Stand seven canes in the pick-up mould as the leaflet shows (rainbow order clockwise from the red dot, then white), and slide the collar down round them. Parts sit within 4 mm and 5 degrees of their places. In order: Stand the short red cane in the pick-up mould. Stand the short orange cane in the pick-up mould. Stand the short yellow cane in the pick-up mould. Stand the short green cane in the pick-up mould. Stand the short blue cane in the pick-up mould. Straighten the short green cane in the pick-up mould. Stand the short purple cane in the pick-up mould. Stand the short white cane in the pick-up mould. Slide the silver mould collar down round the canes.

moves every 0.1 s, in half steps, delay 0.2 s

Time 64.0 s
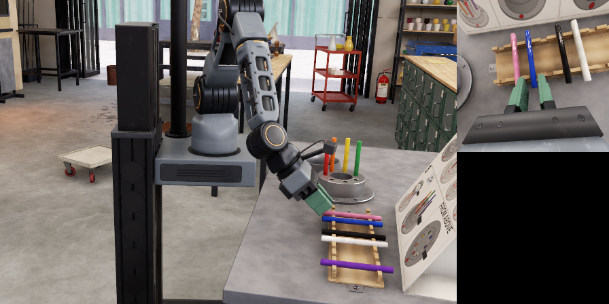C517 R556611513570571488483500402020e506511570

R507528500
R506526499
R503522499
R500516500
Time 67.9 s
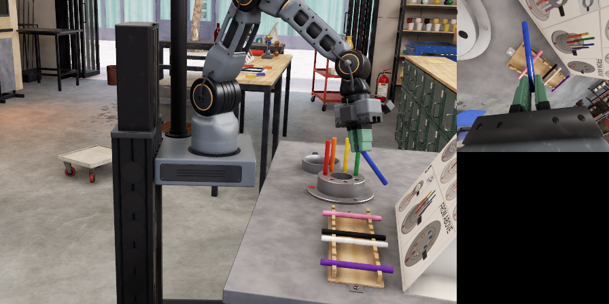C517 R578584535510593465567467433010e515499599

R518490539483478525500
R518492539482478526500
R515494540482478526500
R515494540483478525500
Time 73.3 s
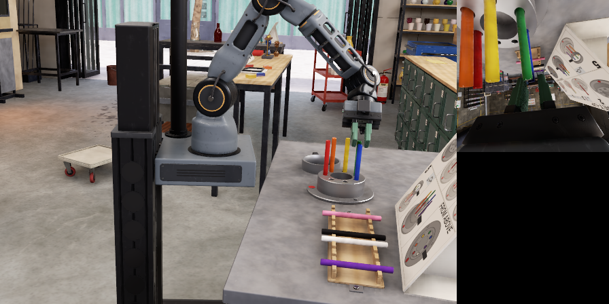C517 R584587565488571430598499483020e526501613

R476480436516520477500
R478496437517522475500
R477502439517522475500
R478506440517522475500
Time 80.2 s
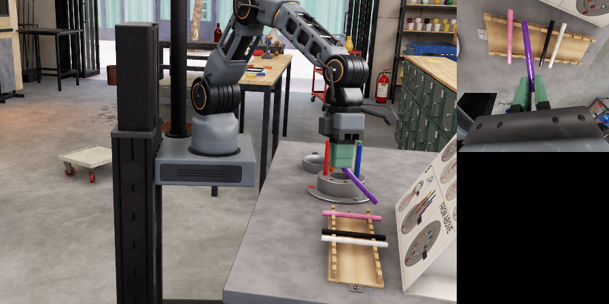C517 R561586511498599484520485403010e516507581

R521488574494488536500
R521490574494488534500
R521490574494488534500
R519492573495490535500
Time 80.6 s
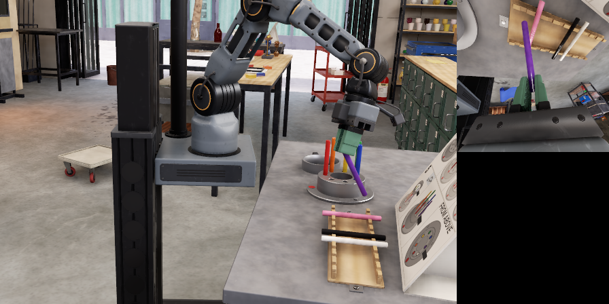C517 R565583526473594478533488406010e521505589

R521494574495490535500
R521494574494488534500
R522496572495488532500
R522500572497490528500
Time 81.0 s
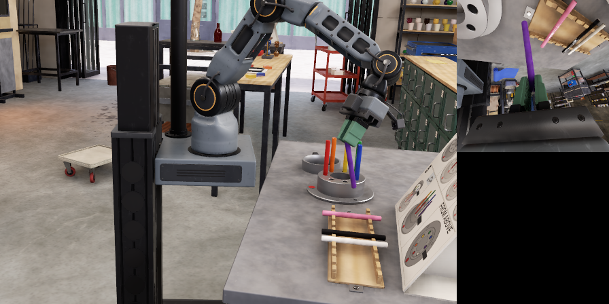C517 R570581543452583471543493410010e527505596

R523502570496494521500
R517506560497496512500
R513510543
R508508521501500503500
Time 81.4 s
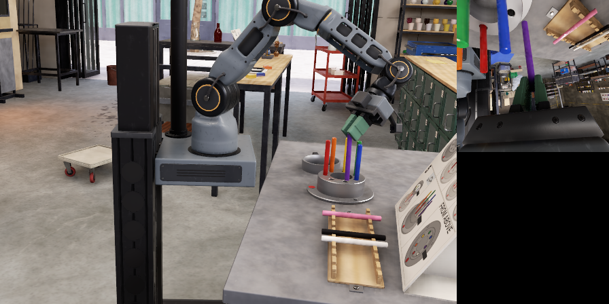C517 R575581558440572464550499413010e534508602

hold
hold
hold
R499502502
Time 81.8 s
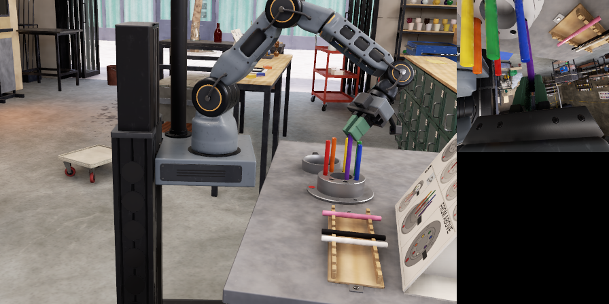C517 R576582562439570464550500414010e536509604

R499504502
R500506500
R500508500
R500510500
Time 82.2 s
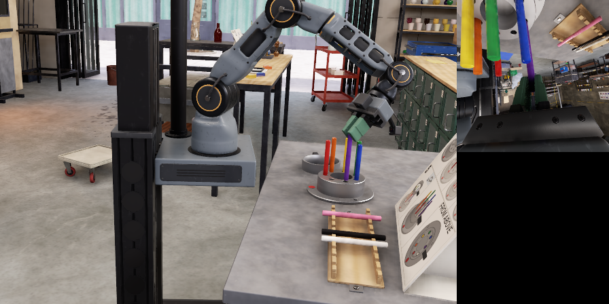C517 R576583562439570464550500414010e536509604

R500510500
R501510498501500498500
R500510500
R500510500
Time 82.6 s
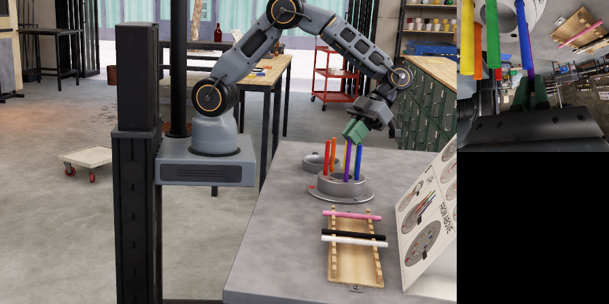C517 R576585562439570464550500414010e537509604

R502510501
R502510501
R500510500
R500510500
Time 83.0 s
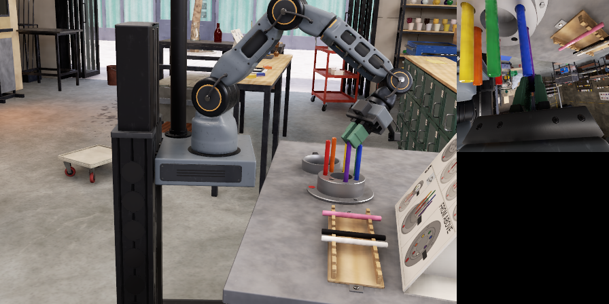C517 R576587562439571464550500414010e537510603

R500510500
R500510500
R502510501
R502510501
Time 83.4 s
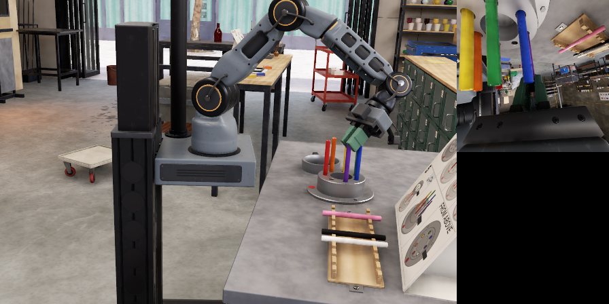C517 R576590562439571464550500414010e538511603

R500510500
R500510500
R500510500
R502508501
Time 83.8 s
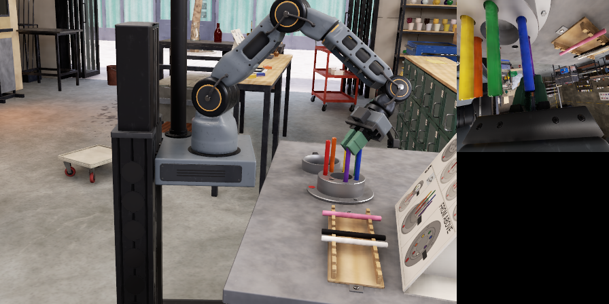C517 R576592562439571464550500414010e539511603

hold
hold
R500500500500500500500
hold
hold
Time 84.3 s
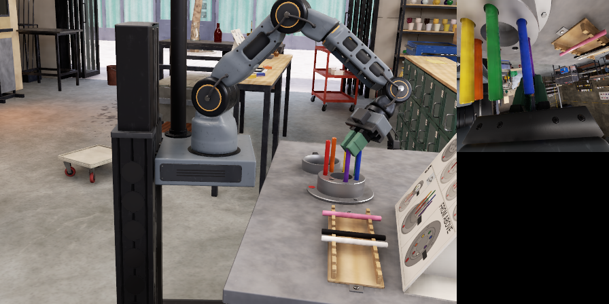C517 R576593562439570464550500414010e540512603

hold
R500500500500500500510
hold
hold
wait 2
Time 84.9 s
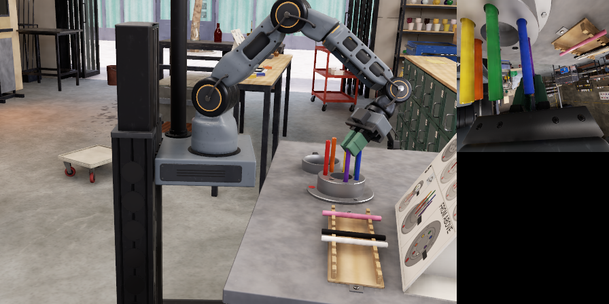C517 R576593562439570464550500414010e540512603

R501484498501500498500
R499462497
R493448484501504491500
R488444467504508482500
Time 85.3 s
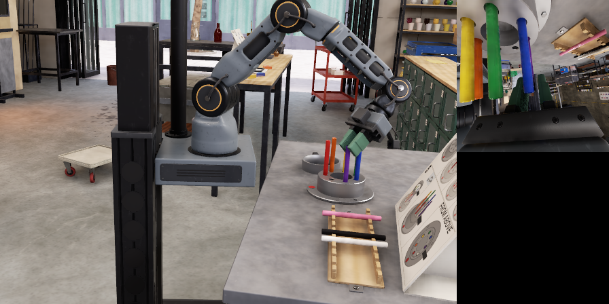C517 R576591562439571464550500414020e539511603

R483460452505510473500
R482484445505510468500
R482502442506512466500
R481508444508512465500
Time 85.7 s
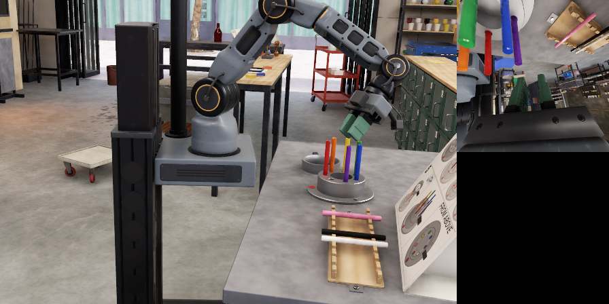C517 R573581556447579469546496411020e530505602

R481512444506512464500
R482516445505512465500
R484520446506512464500
R484520446506512464500
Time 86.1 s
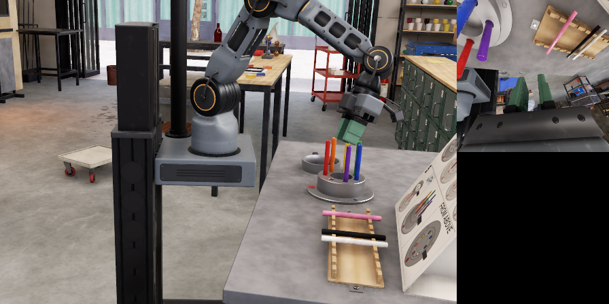C517 R569582543468592477535489407020e522502598

R481520446506512466500
R482522445508512465500
R484524446506512464500
R483526447505512465500
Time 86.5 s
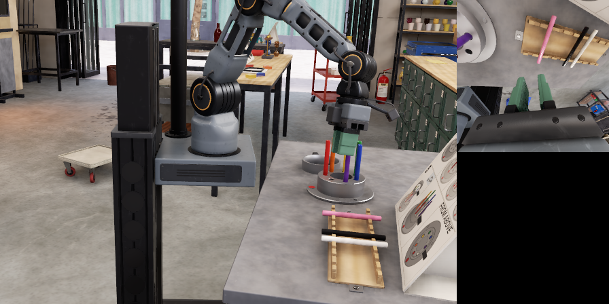C517 R566587531491598484523486404020e516501593

R483526447506512466500
R483526447508512465500
R483526447506512464500
R485526448505514465500
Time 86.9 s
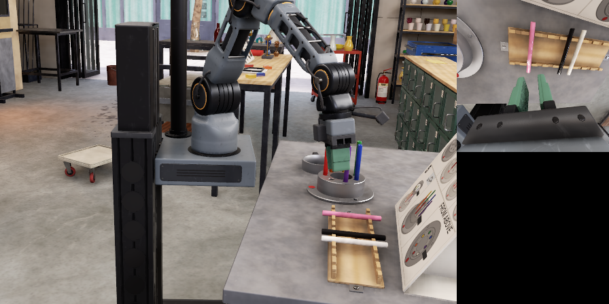C517 R562592520516598488510487401020e512503586

R485528448505514465500
R483528447506512464500
R483528447506512464500
R485528448506512464500
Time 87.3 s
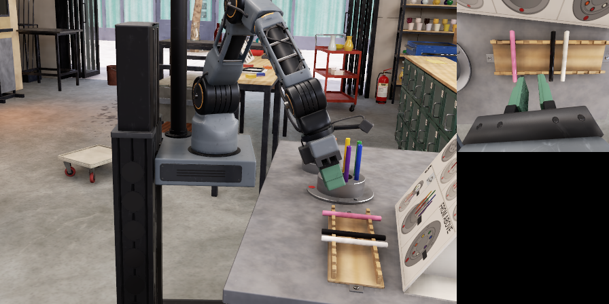C517 R559598508541591490497490401020e509507577

R485532448506512466500
R483534447506512471500
R482536454504508479500
R485534463
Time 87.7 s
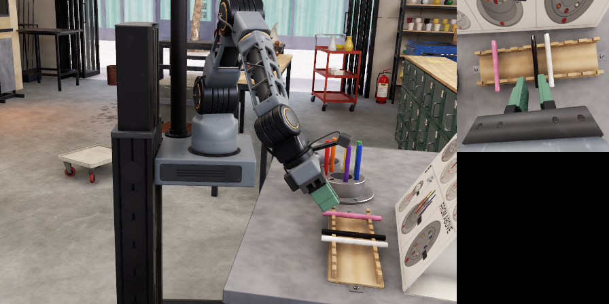C517 R555605496563577489487497401020e505515566

R492524479500502496500
hold
R500500500
R500498500
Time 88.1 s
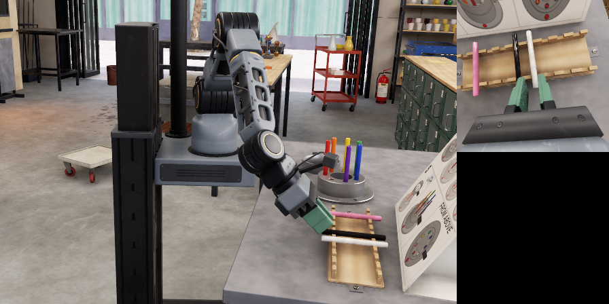C517 R552611488570571488483500401020e503523558

hold
R503508499
R508518498
R508526498
R506526499
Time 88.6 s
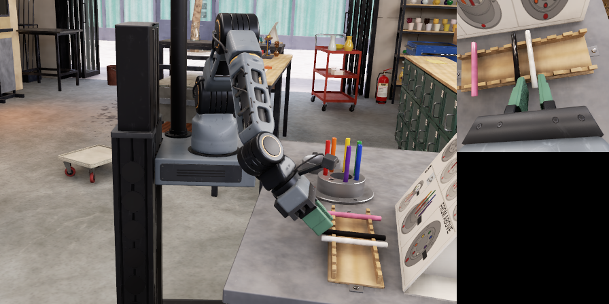C517 R552612488570570488483500402020e504524558

R502522501
R500518500
R500512500
hold
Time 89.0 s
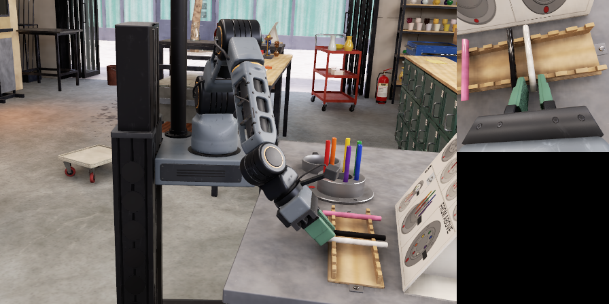C517 R553617487570570488483500402020e505527556

hold
R500498500499500502479
hold
hold
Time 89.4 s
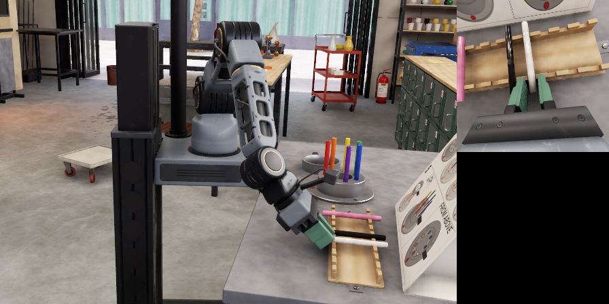C517 R553619487570570488483500402020e505528555

hold
hold
hold
R500494500
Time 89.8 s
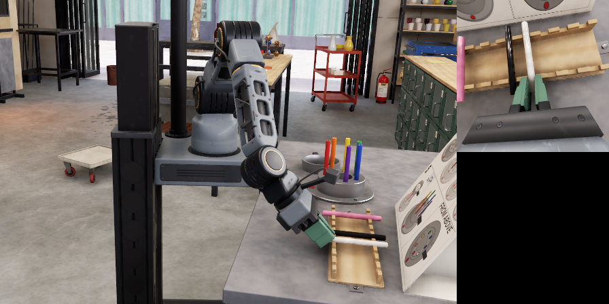C517 R553619487569571487483500402010e505528555

R500476500498500499500
R501458503494498499500
R500448504486492501500
R501448506480484502500
R503454507476480501500
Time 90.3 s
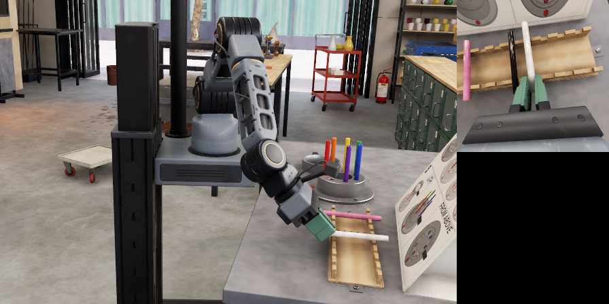C517 R553614488570570486483498401010e504524557

R503458507473476502500
R504462509472476504500
R503466511472476507500
R503468514472476507500
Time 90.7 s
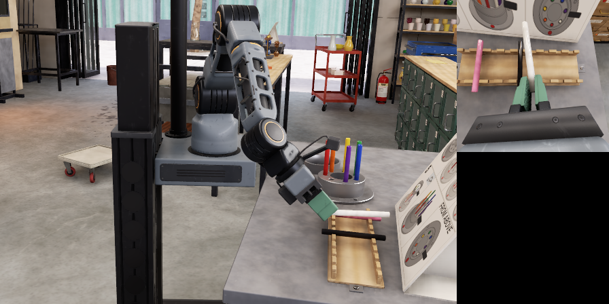C517 R554604489571569484497479402010e503518562

R502468515474474505500
R504470517474474505500
R506472518474474505500
R506472520474476505500
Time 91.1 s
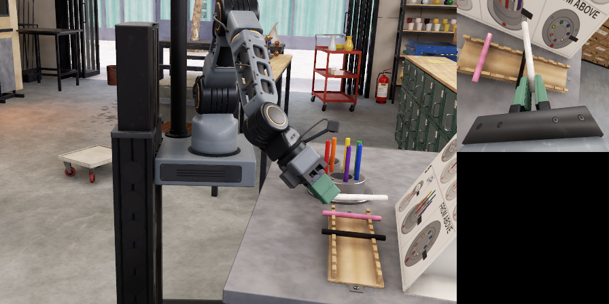C517 R554596492571568482516460410010e503513567

R505472522474476505500
R504474524474474505500
R504476524474474505500
R506478525475474506500
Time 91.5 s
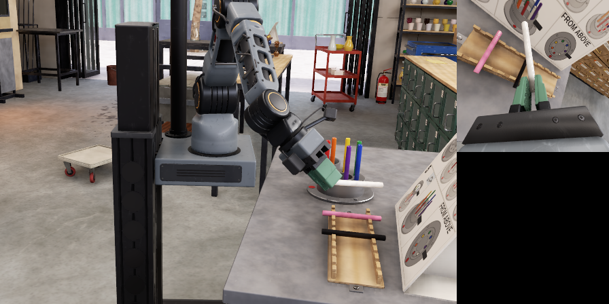C517 R555590496571567481534443425010e502508573

R507478528475474506500
R506480529475474506500
R506480529474474505500
R507484530474474505500
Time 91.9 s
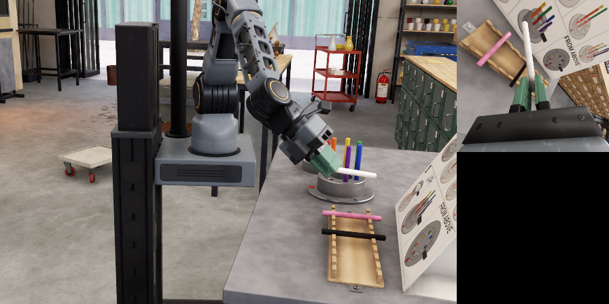C517 R557585502572567482550432446010e502505578

R506486532475474506500
R506486532475472506500
R506486532475472506500
R508488533475474506500
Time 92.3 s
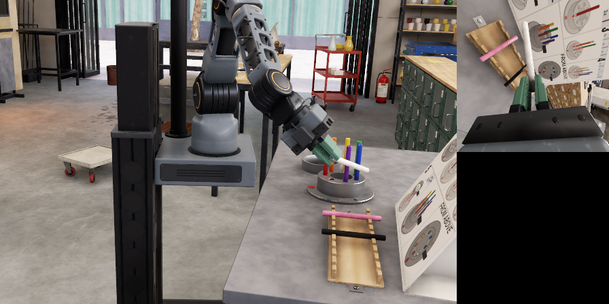C517 R558582509573567483561426471010e501501584

R508488533475472506500
R507490535476472504500
R507492535476472504500
R508492533476474504500
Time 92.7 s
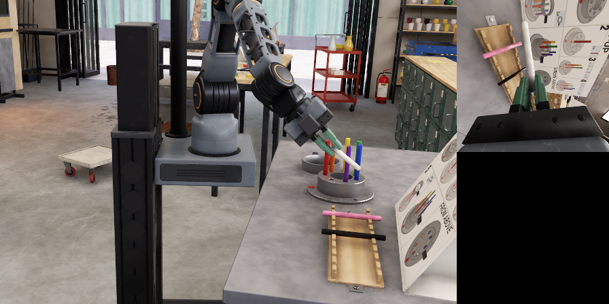C517 R560579516573567485568426500010e500498589

R507494535476472504500
R505494534476472504500
R507496535476472504500
R509496536476472504500
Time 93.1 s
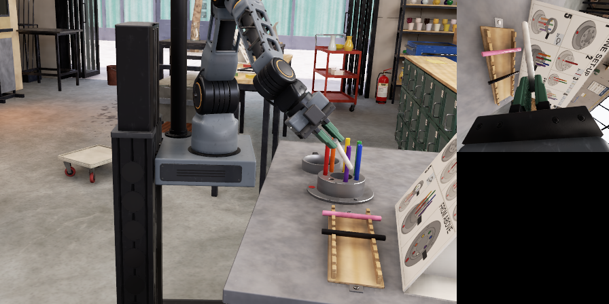C517 R561577524573567488567431528010e499496595

R507496535476472504500
R507498535476472504500
R507498535477472503500
R507500535477472503500
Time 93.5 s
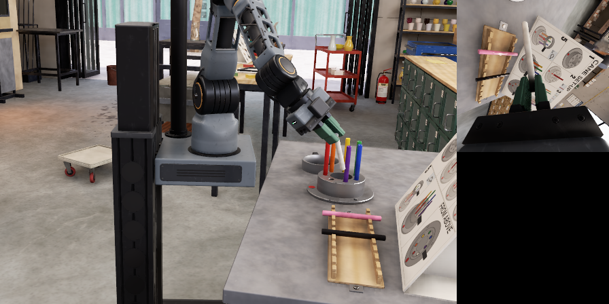C517 R563576531573567490561441553010e498495600

R508500533477470503500
R508500533477470503500
R507500535477470503500
R506502536477472503500
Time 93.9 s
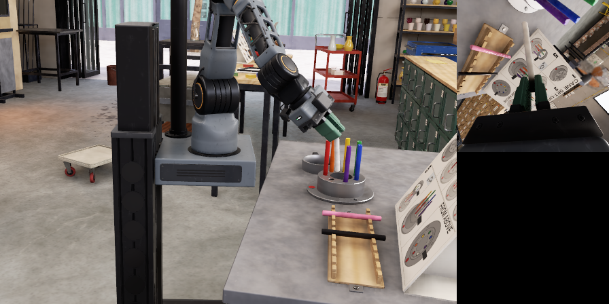C517 R564576539574568494548454575010e498494603

R507502535476472501500
R505504534476470501500
R506504532478470501500
R507504535478470501500
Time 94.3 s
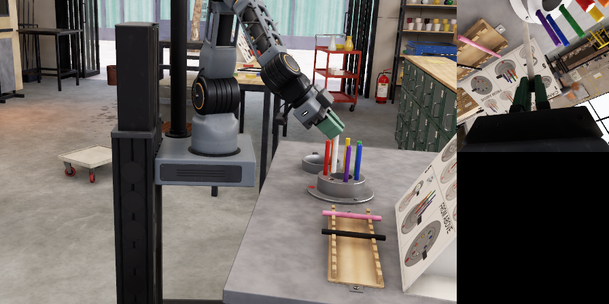C517 R566577547573568498530470591010e496493607

R507504535478470501500
R507506535478470501500
R506508536481470500500
R508510540484472500500
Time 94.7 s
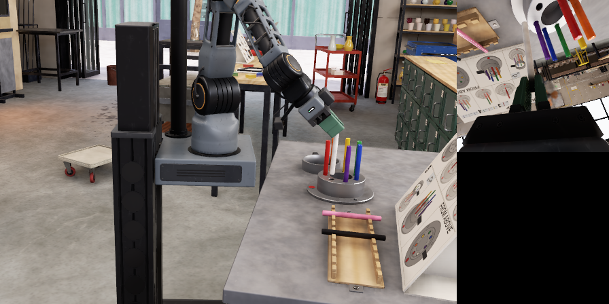C517 R567578554573569503509487599010e496493610

R508512540487476502500
R508516537493482503500
R505516531501488503500
R502510515502494501500
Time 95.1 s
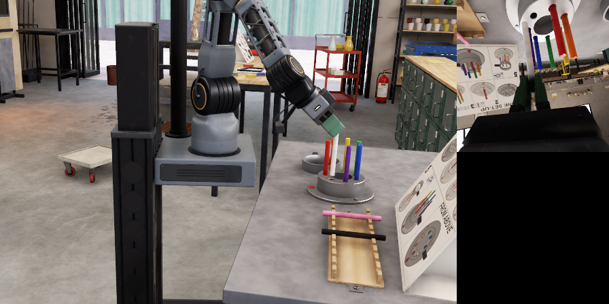C517 R569580562571569508490499600010e495492612

hold
hold
hold
R500502500
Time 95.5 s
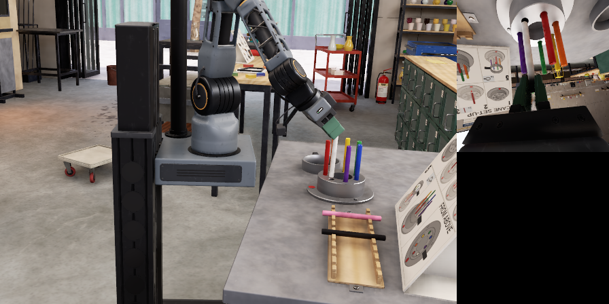C517 R570582567570571512482500598010e496492611

R501506503
R501508503
R502508501
R500510500
R500510500
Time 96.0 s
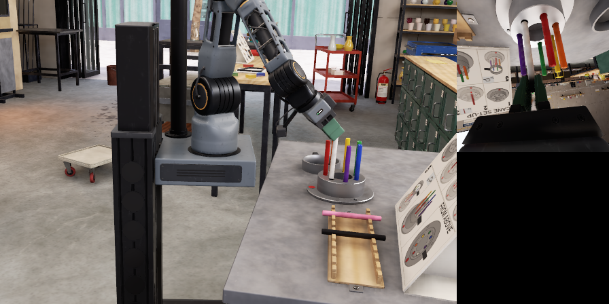C517 R570584567570571512483500598010e496493611

R500510500
R500510500
R499510502
R499510502
